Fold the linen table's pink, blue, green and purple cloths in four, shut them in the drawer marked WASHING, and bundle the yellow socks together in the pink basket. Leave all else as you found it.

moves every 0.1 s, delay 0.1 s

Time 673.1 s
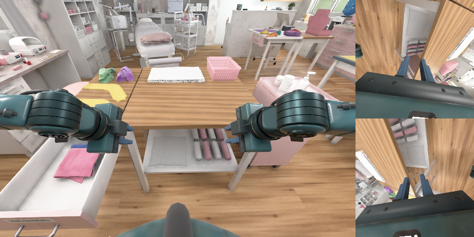C539 R539578326478581555501556417028e623535278 L464578326521581555500444583028e381518276 E500540

B501489500
B500491500
B500494500
B500496500
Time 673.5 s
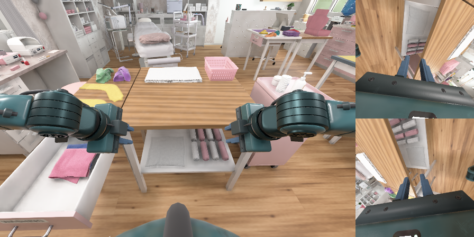C539 R539578326478581555501556417028e624535278 L464578326521581555500444583028e381518276 E500540

B503499500
B511501498
B523502495
B536503492
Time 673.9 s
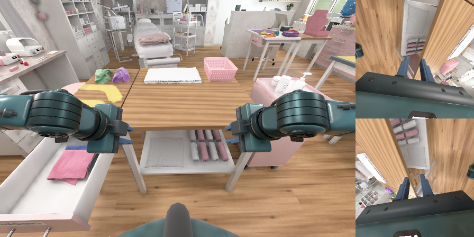C539 R539578327479581555501556417028e624535279 L464578326521581555500444583028e382518276 E500540

L500501502 B547504490
B556504489
B561504488
B564504487
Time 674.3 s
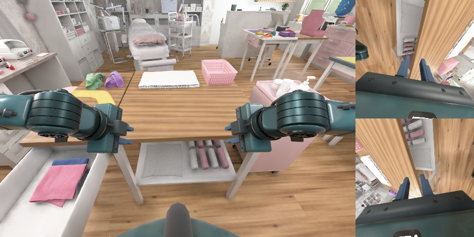C539 R539578326479581555501556417028e624535278 L464578326521581555500444583028e382518275 E500540

B563505486
B560505487
B554504489
B546503491
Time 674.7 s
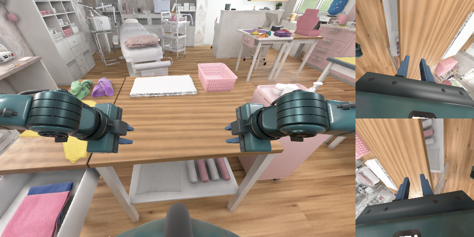C539 R539578326479581555501556417028e624535278 L464578326521581555500444583028e382518275 E500540

B535502492
B523502495
hold
B502500500
